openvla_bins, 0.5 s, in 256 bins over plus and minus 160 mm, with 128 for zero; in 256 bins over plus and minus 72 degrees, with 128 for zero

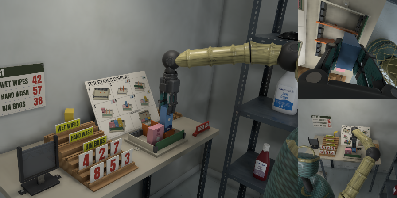R 86 45 1346, -7 94 33, 74 27 -61, 35. Base. Camera 659, 7 -94 -33

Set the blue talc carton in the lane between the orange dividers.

125 161 138 128 128 129 67 128 128 128
